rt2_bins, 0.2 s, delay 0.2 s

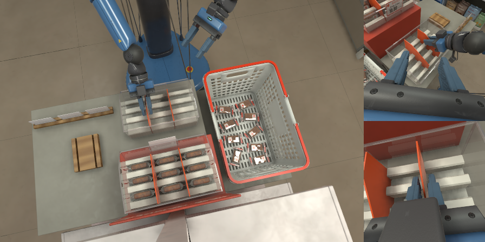R 478 -175 256, 80 -7 -60, -9 -100 0, 17. L 382 38 461, 43 -73 -54, -88 -47 -6, 56. Base. Camera 809 -132 1210, -25 8 -96, 30 96 0

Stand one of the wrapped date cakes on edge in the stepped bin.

0 120 129 134 128 128 128 183 128 128 128 128 128 128 103 128 128 128
